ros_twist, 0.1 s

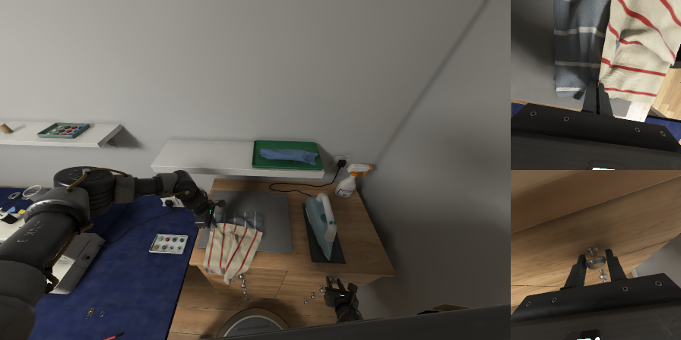R 283 -368 748, 73 -22 -64, -27 -96 3, 35. L 517 146 909, -3 -22 -98, -99 15 0, 2. Base. Head -5 45. Camera 132 -7 1635, 70 -6 -71, -9 -100 0

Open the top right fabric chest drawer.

right_twist: {linear: {x: 0.000, y: 0.000, z: 0.000}, angular: {x: 0.00, y: 0.00, z: 0.00}}
right_gripper: {position: 0.025}
left_twist: {linear: {x: 0.000, y: 0.000, z: 0.000}, angular: {x: 0.00, y: 0.00, z: 0.00}}
left_gripper: {position: 0.003}
cmd_vel: {linear: {x: 0.000, y: 0.000}, angular: {z: 0.00}}
head: {pan: 0.00, tilt: 0.00}
